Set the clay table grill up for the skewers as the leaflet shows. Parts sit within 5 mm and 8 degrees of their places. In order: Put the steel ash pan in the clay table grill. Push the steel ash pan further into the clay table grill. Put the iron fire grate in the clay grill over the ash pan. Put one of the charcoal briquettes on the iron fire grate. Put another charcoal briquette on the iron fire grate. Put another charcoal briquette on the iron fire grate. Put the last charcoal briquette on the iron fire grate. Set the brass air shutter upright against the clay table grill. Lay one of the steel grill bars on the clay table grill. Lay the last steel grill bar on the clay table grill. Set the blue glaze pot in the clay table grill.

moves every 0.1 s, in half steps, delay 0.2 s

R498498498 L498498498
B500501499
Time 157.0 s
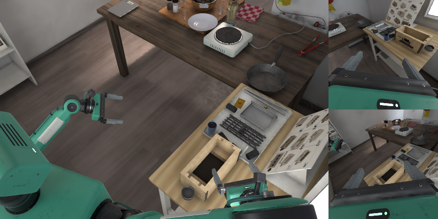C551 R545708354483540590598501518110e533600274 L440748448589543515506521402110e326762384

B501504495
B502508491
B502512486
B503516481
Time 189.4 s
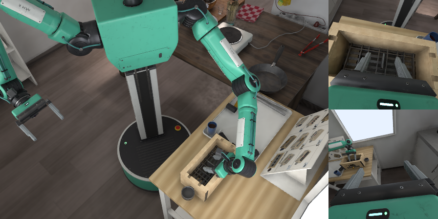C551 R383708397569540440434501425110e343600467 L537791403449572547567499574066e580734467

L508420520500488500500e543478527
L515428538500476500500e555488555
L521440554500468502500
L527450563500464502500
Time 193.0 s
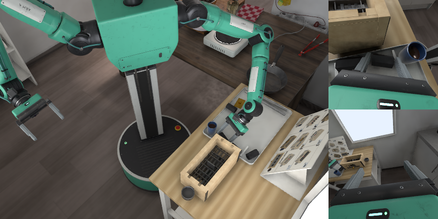C551 R384708397569540440434501425110e343600467 L558808444437572471457499590056e609725541

L500498502500500500490
L498490500500500500490
L498472502500500500490
L498448500500498500500
L498424498500494500500
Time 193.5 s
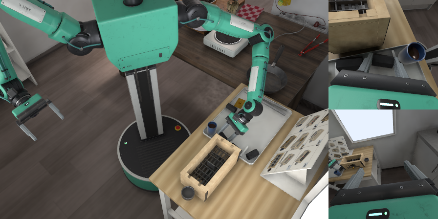C551 R384708397569540440434501425110e343600467 L558806444437572471457499590055e610724541

L496406492500490500500
L494394486498488500500
L487392474498486500500
L479396460500486500500
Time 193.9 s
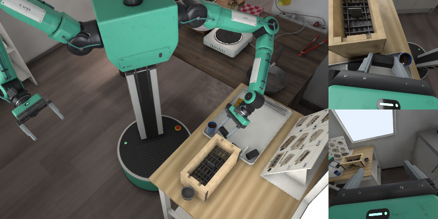C551 R384708397569540440434501425110e343600467 L557788442440573467451499587055e614713544

L471406445500486500500
L463424429500486502500
L454448415500486502500
L450472405498486500500
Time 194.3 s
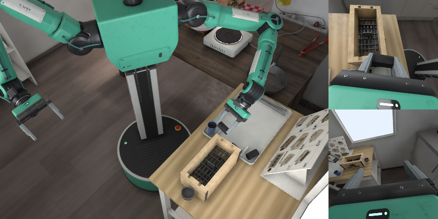C551 R384708397569540440434501425110e343600467 L551769431444573461442499582055e616712538

L450498401498484500500
L448516403500484500500
L450532407500484500500
L456544415498484498500
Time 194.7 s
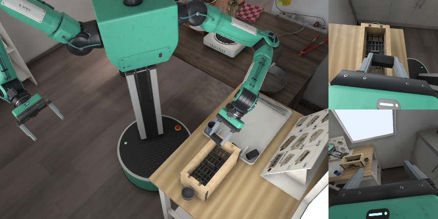C551 R384708397569540440434501425110e343600467 L541767411448573455434499575055e609728520

L467548435498486498500
L475548454500488500500e465534461
L488536476500492500500
L496518492
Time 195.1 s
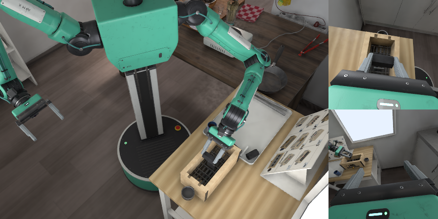C551 R383708397569540440434501425110e343600467 L533776395453573450427499568055e599739507

hold
hold
hold
hold
hold
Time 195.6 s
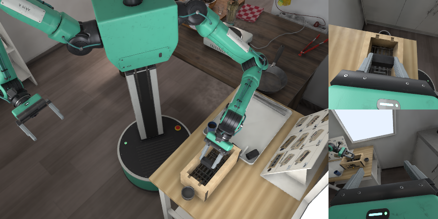C551 R383708397569540440434501425110e343600467 L532779394454573449426499567055e598740506

L502498504
hold
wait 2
L500512502
L500526502498498500500
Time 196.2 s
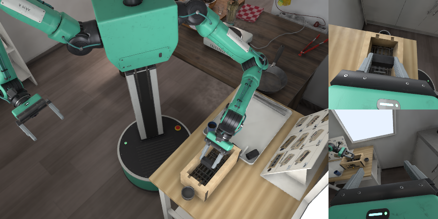C551 R383708397569540440434501425110e343600467 L532779394454573449426499567055e598740506

L500542502
L502552502
L502554502
L502550504500500498500
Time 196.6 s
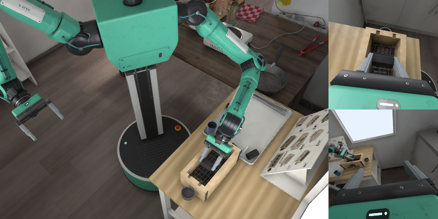C551 R383708397569540440434501425110e343600467 L532787394454572448425500566055e596743507

L500536502
L500524502
L500510502
hold
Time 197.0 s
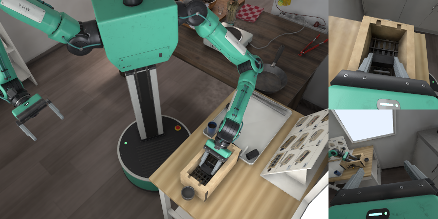C551 R383708397569540440434501425110e343600467 L532796394455573449425500567055e593746508

hold
L500500504500500500514
L500500504500500500507
L502498502
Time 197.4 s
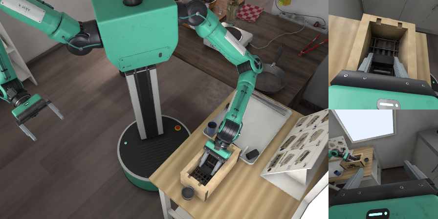C551 R383708397569540440434501425110e343600467 L532796395455573449425500566067e593746508

hold
L500488502
L500472502e510488494
L500450500e516482494
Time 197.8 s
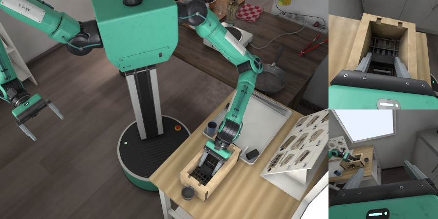C551 R383708397569540440434501425110e343600467 L532796395455573449425500566062e593746508

L500430502e518478492
L510414512e526470499
L529410527502502498500e538456513
L549418547504504496500
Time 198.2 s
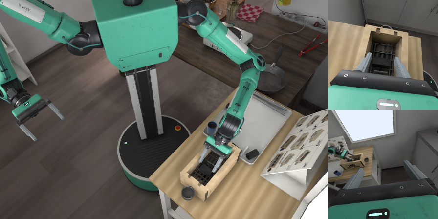C551 R383708397569540440434501425110e343600467 L533782395455573448425501566062e598741508

L563438563504506496500
L575458573504508498500
L584476576506508498500
L584498576506506496500
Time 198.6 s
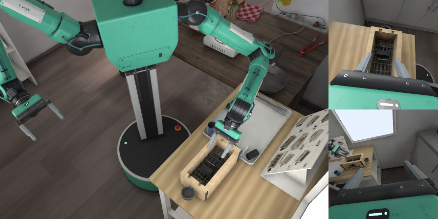C551 R383708397569540440434501425110e343600467 L546769407455575452428501569062e608728518

L582522576506506496500
L571546569504506496500
L563570559504506496500
L547586545506506496500
